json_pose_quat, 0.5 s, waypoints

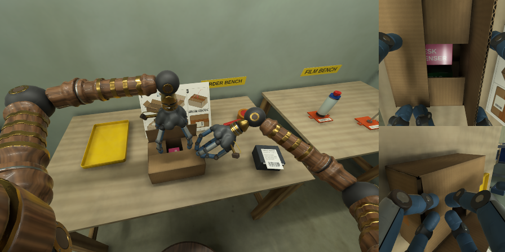R 551 31 134, -26 72 -64, 51 67 54, 21, tips 0 -20 179, 20 0 179, 0 20 179, -21 3 179. L 576 165 185, 1 0 -100, 42 91 1, 164, tips 0 94 181, 89 0 183, 0 -90 183, -94 1 182. Base. Head 9 45. Camera 117 14 732, 70 12 -71, 16 -99 0
{"right": {"position": [0.551, 0.031, 0.134], "rotation": [0.228, -0.196, -0.884, -0.358], "gripper": 0.021, "thumb": [0.000, -0.020, 0.179], "index": [0.020, 0.000, 0.179], "middle": [0.000, 0.020, 0.179], "ring": [-0.021, 0.003, 0.179]}, "left": {"position": [0.576, 0.165, 0.185], "rotation": [0.006, 0.217, 0.976, 0.004], "gripper": 0.164, "thumb": [0.000, 0.094, 0.181], "index": [0.089, 0.000, 0.183], "middle": [0.000, -0.090, 0.183], "ring": [-0.094, 0.001, 0.182]}, "base": [0.000, 0.000, 0.000], "head": [0.163, 0.779]}

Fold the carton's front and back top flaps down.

{"right": {"position": [0.550, 0.031, 0.132], "rotation": [0.227, -0.197, -0.884, -0.357], "ring": [-0.028, -0.003, 0.182]}, "left": {"position": [0.546, 0.154, 0.162], "rotation": [-0.001, 0.218, 0.976, 0.002], "gripper": 0.145, "thumb": [0.000, 0.085, 0.180], "index": [0.081, 0.000, 0.181], "middle": [0.000, -0.081, 0.181], "ring": [-0.080, 0.000, 0.180]}}
